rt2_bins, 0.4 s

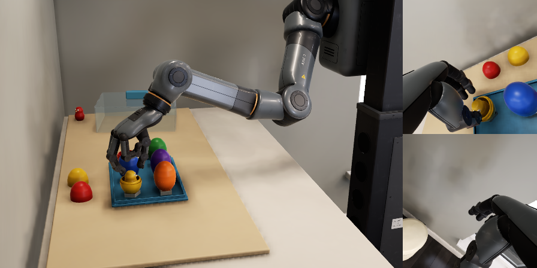R 428 -183 991, 0 0 -100, 100 0 0, 96, tips 17 -13 122, 29 106 123, 6 107 125, -18 107 121. L -206 764 916, -4 2 -100, 28 -96 -3, 33, tips 16 -22 124, 26 -72 124, 6 -72 125, -13 -40 66. Base. Camera -1302 902 1386, 90 -25 -34, -27 -96 -1

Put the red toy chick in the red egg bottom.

0 128 128 128 128 128 128 0 128 128 128 128 128 128 128 128 128 128 128 128 185 136 151 126 127 120 168 128 128 128 128 128 128 128 128 128 128 128 128 128 128 128
